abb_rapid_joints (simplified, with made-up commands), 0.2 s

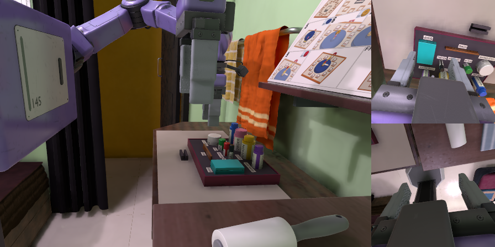R joints 151 46 54 119 -19 -101 89, 390 -167 297, 0 0 -100, 0 -100 0, 94. L joints 131 29 51 102 99 82 30, 490 120 187, 1 0 -100, 1 100 0, 64. Torso joints 683. Base. Camera 331 -499 333, 14 96 -25, 99 -14 4
T_ROB_R: MoveAbsJ [151.1,46.0,53.8,119.1,-18.6,-101.3,88.9], v10, fine, tool0;
T_ROB_R: g_MoveTo 94.0;
T_ROB_L: MoveAbsJ [130.7,28.7,50.8,101.7,99.1,82.3,30.3], v10, fine, tool0;
T_ROB_L: g_MoveTo 64.2;
Set_torso [682.6];
Set_base [0.0,0.0,0.0];

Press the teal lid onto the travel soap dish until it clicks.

T_ROB_R: MoveAbsJ [151.0,45.9,53.8,119.0,-18.6,-101.3,88.8], v10, fine, tool0;
T_ROB_L: MoveAbsJ [134.3,31.1,51.1,105.4,99.6,84.8,30.2], v150, fine, tool0;
